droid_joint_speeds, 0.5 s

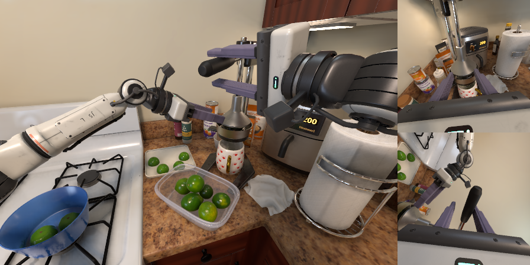R joints 95 50 -67 127 -141 49 -41, 532 -41 1333, 81 58 -2, -12 20 97, 52. L joints 85 24 -69 73 -77 43 -25, 659 -52 1172, 41 -82 -39, -89 -45 0, 64. Torso joints 382. Base. Head 0 29. Camera 158 1 1379, 88 0 -48, 0 -100 0

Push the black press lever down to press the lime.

[0.03, -0.07, 0.10, -0.01, 0.04, 0.11, 0.17, 0.65, 0.00, 0.01, 0.00, 0.02, 0.00, 0.00, 0.01, 0.50, 0.000, 0.000, 0.000, 0.000, 0.00, 0.00]
